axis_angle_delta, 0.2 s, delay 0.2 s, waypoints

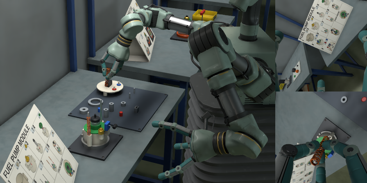R 533 -184 254, 41 3 -91, -83 43 -36, 9, tips 0 -12 146, 10 6 146, -13 7 146. L 387 480 331, 82 -43 -37, -56 -72 -41, 142, tips 0 82 147, 71 -41 147, -71 -41 147. Base. Camera 575 1544 1062, -9 -89 -46, -100 9 2

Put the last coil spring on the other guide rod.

right position: 2.9 6.6 -0.4; rotation: -0.03 0.64 0.77 10.6; gripper: 0.0; thumb: 0.0 0.8 -0.4; index: -1.3 -0.3 -0.7; middle: 1.3 -0.8 -0.7
left position: 0.0 0.0 0.0; rotation: 0.25 -0.69 -0.68 0.1
base: 0.0 0.1 0.1
